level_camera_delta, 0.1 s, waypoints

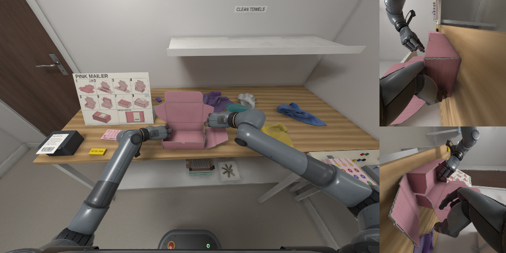R 121 445 469, 1 64 77, -100 -1 2, 21, tips 17 21 123, 26 72 125, 6 43 71, -13 41 63. L -136 535 476, 13 63 76, -98 18 1, 5, tips 14 -37 122, 25 -58 124, 6 -60 125, -14 -43 56. Base. Head 0 46. Camera 563, 0 72 70, 100 0 0

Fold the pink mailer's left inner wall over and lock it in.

R551495504485500502523t500483500i502516500m500501503r500499504 L498512502501500503495t504491498i500501499m500507497r500500501 B500500500 E499500
